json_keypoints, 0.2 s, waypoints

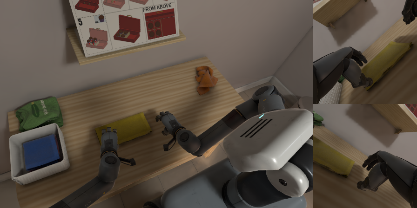R 467 -112 858, 38 3 -92, 92 -8 38, 49, tips 17 14 124, 27 80 125, 6 79 125, -16 80 121. L 490 133 853, 36 -11 -93, -89 26 -38, 51, tips 16 -12 123, 27 -80 125, 6 -81 124, -16 -81 121. Base. Camera 66 227 1757, 48 -34 -81, -46 -88 10
{"right": {"points": [421.8, -115.4, 968.4, 435.4, -109.1, 844.4, 499.5, -114.5, 870.6], "thumb": [16.6, 13.7, 123.6], "index": [26.6, 79.9, 124.8], "middle": [5.6, 79.4, 124.7], "ring": [-15.6, 80.1, 121.1]}, "left": {"points": [446.9, 145.2, 964.6, 458.4, 141.8, 840.0, 522.0, 123.3, 866.9], "thumb": [16.3, -12.5, 123.2], "index": [26.6, -80.2, 124.6], "middle": [5.6, -80.6, 124.3], "ring": [-15.6, -80.5, 121.3]}, "base": [0.0, 0.0, 0.000]}

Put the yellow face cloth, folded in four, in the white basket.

{"right": {"points": [424.1, -137.5, 981.5, 435.4, -132.5, 857.4, 498.4, -140.1, 881.4], "thumb": [16.7, 14.8, 123.6], "index": [26.3, 79.3, 124.8], "middle": [5.6, 79.1, 124.7], "ring": [-15.3, 79.5, 121.1]}, "left": {"points": [457.3, 142.0, 972.1, 462.8, 140.0, 846.8, 526.6, 114.2, 871.3], "thumb": [16.4, -12.5, 123.2], "index": [26.6, -82.0, 124.6], "middle": [5.6, -81.4, 124.3], "ring": [-15.5, -81.5, 121.3]}}
